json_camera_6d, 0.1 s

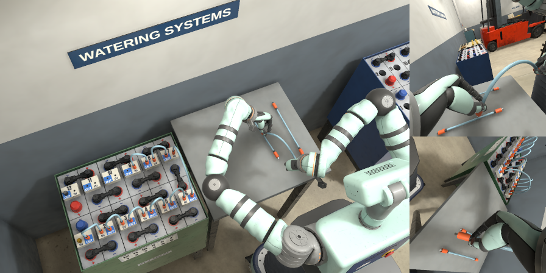R 342 98 1468, 40 -9 91, -90 12 41, 0, tips 13 33 105, 13 49 106, 6 38 52. L 237 -17 1522, 25 73 64, -79 53 -30, 0, tips 11 -31 105, 13 -47 106, 5 -38 52. Base. Camera 2394, 2 -44 -90
{"right": {"position": [0.342, 0.098, 1.468], "rotation": [0.147, 0.988, 0.036, -0.904, 0.120, 0.411], "gripper": 0.000, "thumb": [0.013, 0.033, 0.105], "index": [0.013, 0.049, 0.106], "middle": [0.006, 0.038, 0.052]}, "left": {"position": [0.237, -0.017, 1.522], "rotation": [0.557, 0.432, -0.709, -0.793, 0.531, -0.299], "gripper": 0.000, "thumb": [0.011, -0.031, 0.105], "index": [0.013, -0.047, 0.106], "middle": [0.005, -0.038, 0.052]}, "base": [0.000, 0.000, 0.000]}

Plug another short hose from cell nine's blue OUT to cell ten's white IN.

{"right": {"position": [0.339, 0.099, 1.467], "rotation": [0.147, 0.988, 0.037, -0.903, 0.119, 0.412], "gripper": 0.000, "thumb": [0.016, 0.056, 0.094], "index": [0.018, 0.024, 0.094], "middle": [0.006, 0.038, 0.052]}, "left": {"position": [0.234, -0.015, 1.522], "rotation": [0.556, 0.432, -0.710, -0.793, 0.532, -0.297], "gripper": 0.000, "thumb": [0.015, -0.058, 0.094], "index": [0.018, -0.022, 0.094], "middle": [0.005, -0.038, 0.052]}, "base": [0.001, 0.035, 0.003]}
